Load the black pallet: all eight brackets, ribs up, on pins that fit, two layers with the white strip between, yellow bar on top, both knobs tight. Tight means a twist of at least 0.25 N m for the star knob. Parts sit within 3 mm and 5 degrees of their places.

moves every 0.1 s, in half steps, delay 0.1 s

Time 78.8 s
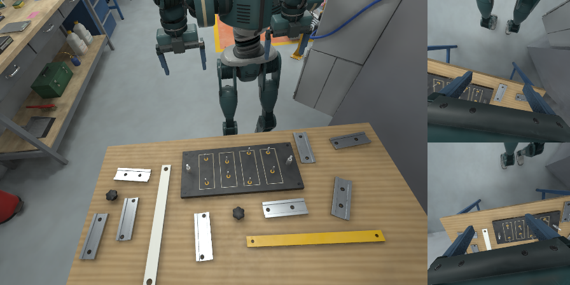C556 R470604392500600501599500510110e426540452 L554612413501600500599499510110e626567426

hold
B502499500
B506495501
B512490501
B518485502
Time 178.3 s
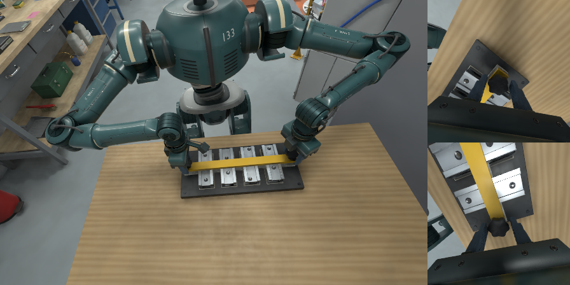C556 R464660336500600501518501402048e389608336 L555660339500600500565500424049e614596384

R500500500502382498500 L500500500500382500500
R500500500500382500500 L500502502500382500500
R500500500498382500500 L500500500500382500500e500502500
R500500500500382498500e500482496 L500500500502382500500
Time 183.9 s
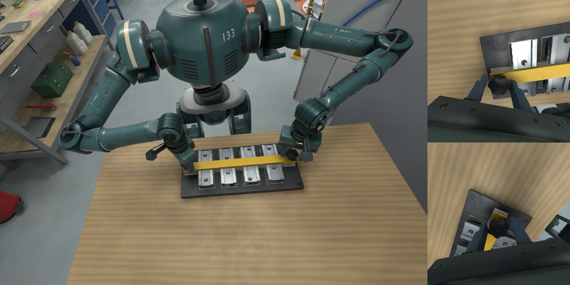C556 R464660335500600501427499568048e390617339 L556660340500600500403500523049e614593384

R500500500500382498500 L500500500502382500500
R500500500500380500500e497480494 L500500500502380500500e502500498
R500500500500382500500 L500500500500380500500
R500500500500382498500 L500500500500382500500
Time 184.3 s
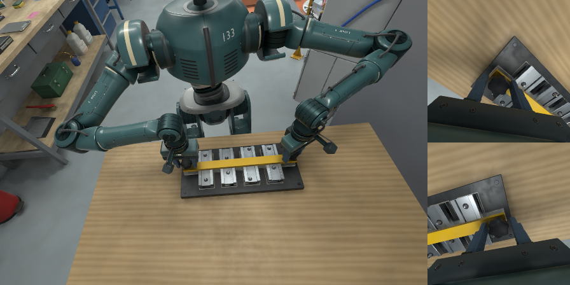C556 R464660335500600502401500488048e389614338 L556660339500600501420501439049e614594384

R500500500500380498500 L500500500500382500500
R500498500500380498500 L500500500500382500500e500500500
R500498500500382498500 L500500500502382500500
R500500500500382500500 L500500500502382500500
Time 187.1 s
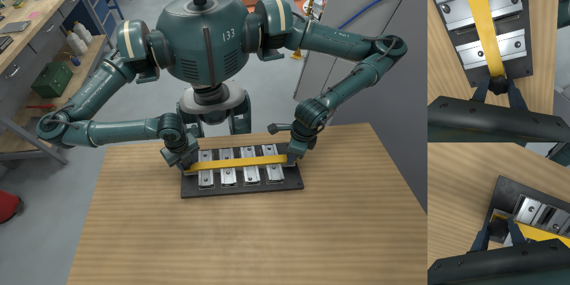C556 R464660336500600502587499550037e389602335 L556660339501600500549499587038e614598385

R498500500500622502500 L500500500500616502500
R498500500500620502500e500506502 L500500500498616502500e500492500
R498500500500620502500 L500500500498616502500
R498500500502622502500 L500500500500616502500
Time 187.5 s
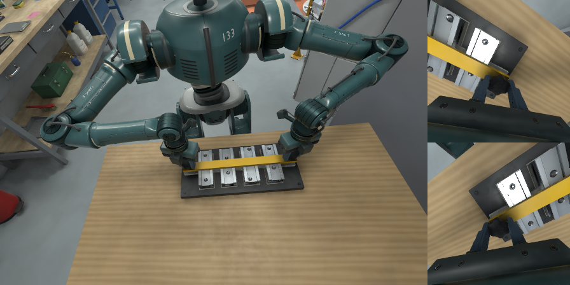C556 R464660336501600501593500464037e388605336 L555660339501600501598499521038e614597384

R498500500502622502500 L500500500500616502500
R498500500502620502500 L500500500500616502500e500492500
R498500500502620502500 L500500500500616502500
R498500500502622502500 L500500500500616502500
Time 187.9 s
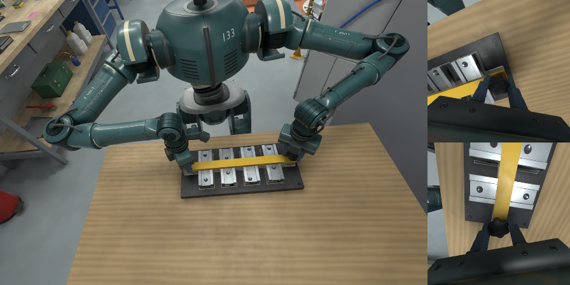C556 R464660335501600501520500402037e389608337 L555660339501600500573500432038e614595384

R498500500502620502500 L500500500500614502500
R498500500502620502500e502508500 L500500500500614502500e502492502
R498500502504620502500 L500500500500616502500
R498500502504620500500 L500500500500616502500
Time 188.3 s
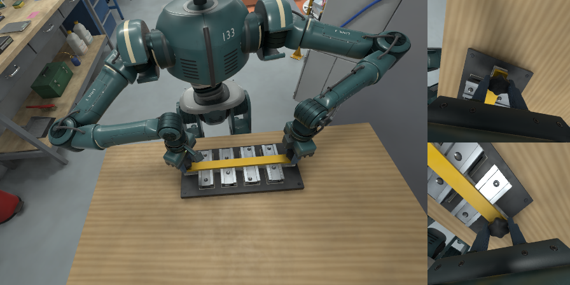C556 R464660335500600500446500416037e389610337 L555660339501600500508500400038e614595384

R498500502502622500500 L500500500500616502500
R498500502502622500500 L500500500500614500500
R498500502502620500500 L500500500500614500500e502492500
R498500502502620500500 L500500498500614500500
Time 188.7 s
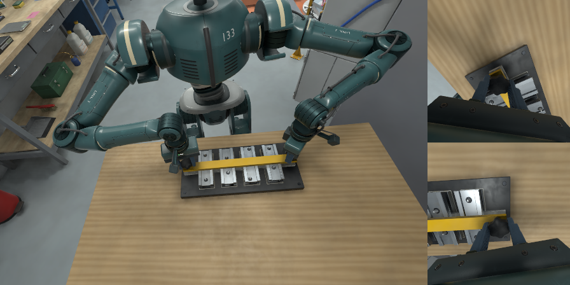C556 R464661335500600501401500489037e389614338 L555660340501600500431501428038e614594384

R498500502502600500500e498508504 L500500498500598500500
R500500502502576500500 L500500498500576502500
R500500502502562500500 L500500498500562502500
R500500502502558500500 L500500498500556502500
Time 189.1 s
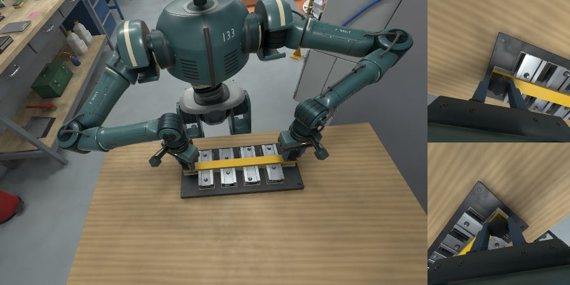C556 R464661335500600501418499557037e390616339 L555660340501600500401501490038e614593384

R498500502500558500500 L500500498500556502500
R498500500500558500500 L500500498500558502500e498492498
R498500500502542502500 L500500498500542500500
R498500500502520502500 L500500500
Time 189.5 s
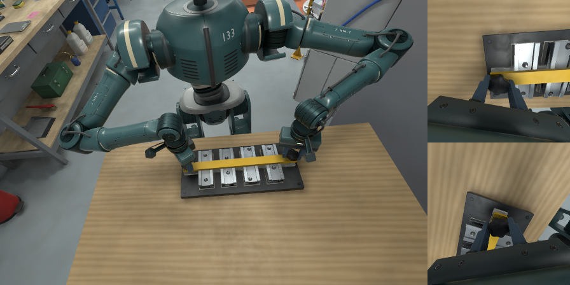C556 R464661335501600501447500585038e390618339 L555660339500600501404500529038e614593383

hold
R500500502500504500500
hold
R500500502500504500523 L502500502500504500523
hold
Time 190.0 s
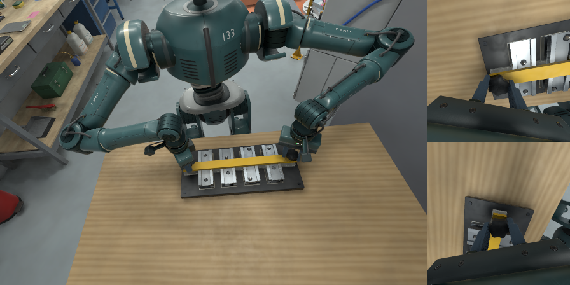C556 R464661335500600501453499589036e390618340 L555660339500600501407500536038e614592383

hold
hold
L498500498
hold
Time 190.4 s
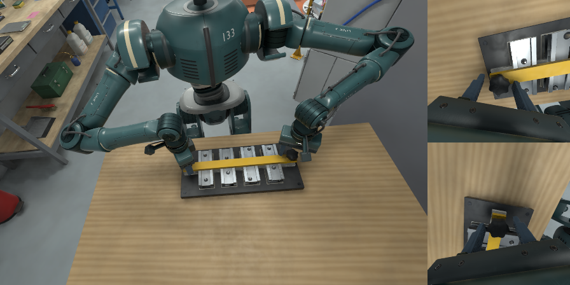C556 R464661336500600501455499589060e390618340 L556660340500600501407500537061e614592384

hold
R500488500 L500486500
R500470500 L500470500
R492442499e497466488 L508442501
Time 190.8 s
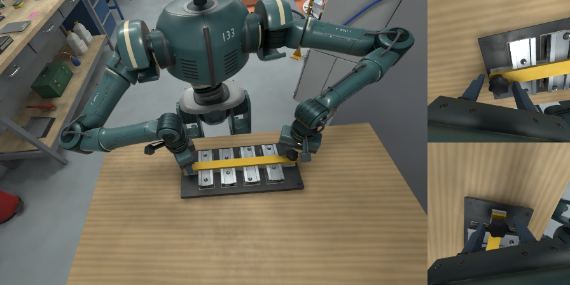C556 R464660336500600501455499589060e390618339 L555659339500600501407500537061e614592383

R480420500e481428486 L522420502
R452420499e453412507 L550420502
R424436499e429434540 L576438503500500500500
R412458498e418456563 L588458502
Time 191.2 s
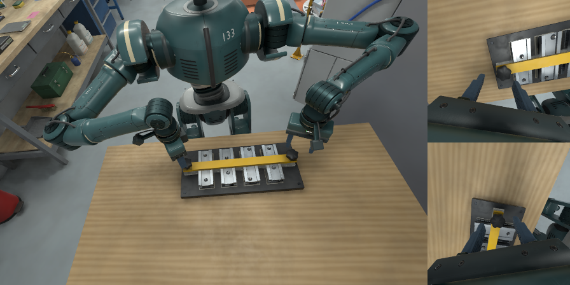C556 R459645335500600501455499589060e385605338 L561645340500600500407500538061e616587389

R416474498 L584474502
R436486499 L566488501
R456492499 L544494501
R476498499 L524496499
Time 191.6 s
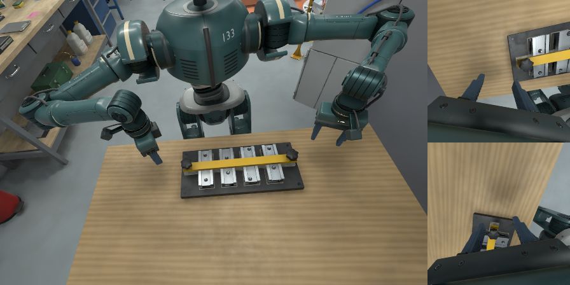C556 R441638335500600501455499589060e368598353 L579638340500600500407500538061e620587403

R492498499
hold
hold
hold
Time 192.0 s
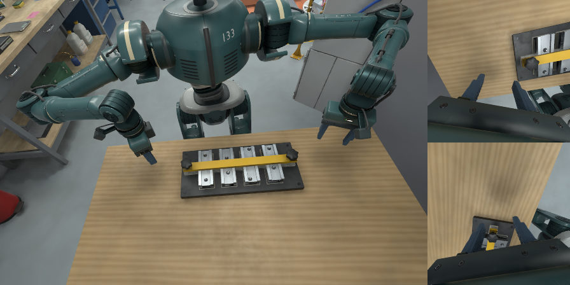C556 R439638335500600501455499589060e368597354 L581638340500600500407500537061e620587403

hold
hold
hold
hold
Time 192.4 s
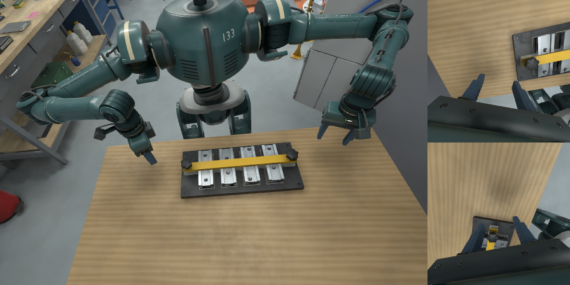C556 R439638335500600501455499589060e368597354 L581638340500600500407500537061e620587403

hold
hold
hold
